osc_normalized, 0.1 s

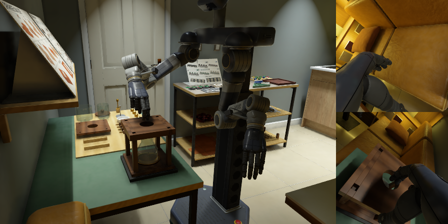R 498 134 219, 1 2 -100, 7 100 2, 74, tips 15 2 125, 23 91 126, 6 91 126, -10 40 65, -21 39 59. L 223 482 86, 0 0 -100, -70 -72 0, 96, tips 15 12 123, 21 -106 124, 4 -106 125, -13 -107 122, -28 -104 102. Base. Camera 810 1046 547, -41 -86 -32, -90 43 0

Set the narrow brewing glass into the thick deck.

[0.000, 0.000, 0.026, 0.000, 0.000, 0.000, -0.53, 0.000, 0.000, 0.000, 0.000, 0.000, 0.000, 0.000, 0.000, 0.000, 0.000, 0.000, 0.000, 0.000, 0.000, 0.000, 0.000, 0.000, 0.000, 0.000, 0.000, 0.000, -1.00, 0.000, 0.000, 0.000, 0.000, 0.000, 0.000, 0.000, 0.000, 0.000, 0.000, 0.000, 0.000, 0.000, 0.000, 0.000, 0.000, 0.000, 0.000]
